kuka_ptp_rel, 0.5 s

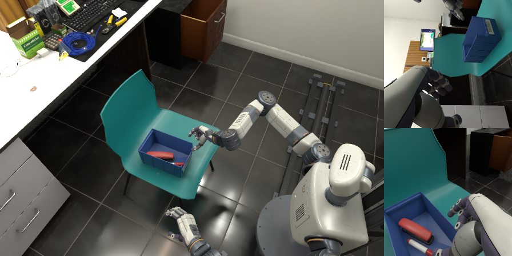R joints 100 43 -84 110 -133 99 -39, 633 -193 655, 62 27 -74, 40 -92 0, 43, tips 15 7 124, 15 86 125, 6 44 74, -10 40 66, -21 40 59. L joints 102 64 -79 105 99 -40 -48, 619 215 724, 77 -6 -64, -14 95 -26, 46, tips 15 -16 124, 21 -77 125, 4 -77 125, -12 -78 122, -28 -79 109. Torso joints 184. Base. Camera 509 475 1692, 11 -58 -81, -98 -21 2

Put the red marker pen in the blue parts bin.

R: PTP_REL {A1 1.35, A2 5.89, A3 1.08, A4 9.15, A5 -1.66, A6 0.60, A7 0.09}
R: GRIP(42.5)
L: GRIP(45.9)
